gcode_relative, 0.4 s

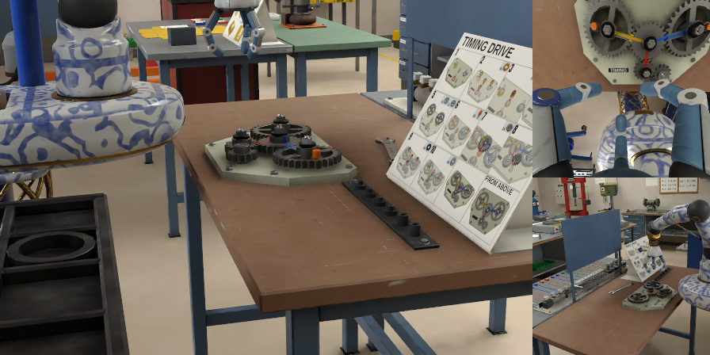R 361 112 214, 0 0 -100, -50 -86 0, 60, tips 0 -38 139, 33 19 140, -33 19 139. Base. Camera 34 -1599 452, 21 94 -28, 97 -22 -3

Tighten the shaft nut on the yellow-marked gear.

M2
